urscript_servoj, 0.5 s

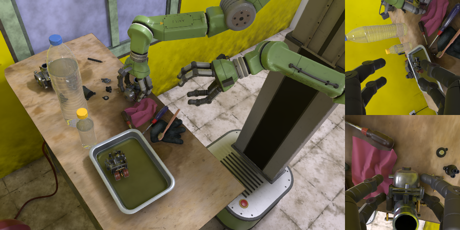R joints 31 -8 30 62 161 90 -164, 443 -379 42, 18 4 -98, 26 -97 0, 61, tips 18 -39 147, 18 38 147, -18 38 147, -18 -38 147. L joints -59 -17 8 108 132 54 -166, 405 -151 231, 74 -47 -48, -32 40 -86, 58, tips 18 37 147, 18 -37 147, -18 -37 147, -18 37 147. Torso joints 835. Camera 852 240 826, -45 -44 -77, -77 63 9
servoj([0.5441, -0.1440, 0.5207, 1.0741, 2.8148, 1.5704, -2.8655]) # right
rq_move(131) # right
set_thumb([0.018, -0.039, 0.147]) # right
set_index([0.018, 0.038, 0.147]) # right
set_middle([-0.018, 0.038, 0.147]) # right
set_ring([-0.018, -0.038, 0.147]) # right
servoj([-1.0344, -0.2944, 0.1463, 1.8840, 2.3083, 0.9458, -2.8916]) # left
rq_move(138) # left
set_thumb([0.018, 0.037, 0.147]) # left
set_index([0.018, -0.037, 0.147]) # left
set_middle([-0.018, -0.037, 0.147]) # left
set_ring([-0.018, 0.037, 0.147]) # left
set_torso([0.835])

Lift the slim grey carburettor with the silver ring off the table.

rq_move(158) # right
set_thumb([0.018, -0.030, 0.147]) # right
set_index([0.018, 0.034, 0.147]) # right
set_middle([-0.018, 0.029, 0.147]) # right
set_ring([-0.018, -0.035, 0.147]) # right
rq_move(137) # left
